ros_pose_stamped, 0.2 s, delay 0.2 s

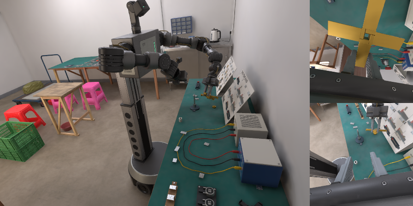R 427 -159 374, -1 75 -66, 100 7 7, 42. L 514 88 183, -15 -64 -75, 94 -32 9, 24. Base. Camera 808 -1102 780, -47 75 -46, 87 47 -13
right_pose: {position: {x: 0.4268, y: -0.1592, z: 0.3741}, orientation: {x: -0.611, y: -0.675, z: -0.305, w: 0.281}}
right_gripper: {position: 0.0419}
left_pose: {position: {x: 0.5137, y: 0.0881, z: 0.1832}, orientation: {x: 0.771, y: 0.530, z: -0.259, w: 0.239}}
left_gripper: {position: 0.0236}
base: {forward: 0.0000, left: 0.0000, turn_left: 0.000}

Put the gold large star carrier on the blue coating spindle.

right_pose: {position: {x: 0.4357, y: -0.0871, z: 0.3170}, orientation: {x: -0.549, y: -0.534, z: -0.473, w: 0.435}}
left_pose: {position: {x: 0.4735, y: 0.0491, z: 0.2580}, orientation: {x: 0.623, y: 0.508, z: -0.437, w: 0.403}}
left_gripper: {position: 0.0000}
